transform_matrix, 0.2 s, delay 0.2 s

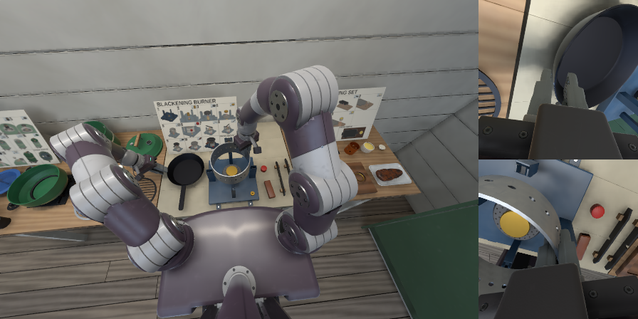R 406 -74 203, 0 -1 -100, 50 -87 1, 7. L 425 351 65, 7 -47 -88, 13 -87 47, 19. Base. Camera 11 -5 805, 51 -5 -86, -10 -100 0
right matrix: 0.867 0.499 -0.001 0.406 0.499 -0.867 -0.008 -0.074 -0.005 0.006 -1.000 0.203; gripper: 0.007
left matrix: 0.988 0.135 0.069 0.425 0.151 -0.871 -0.468 0.351 -0.002 0.473 -0.881 0.065; gripper: 0.019
base: 0.000 0.000 0.000

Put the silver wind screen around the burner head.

right matrix: 0.862 0.507 -0.016 0.405 0.507 -0.862 0.028 -0.074 0.000 -0.032 -0.999 0.185; gripper: 0.000
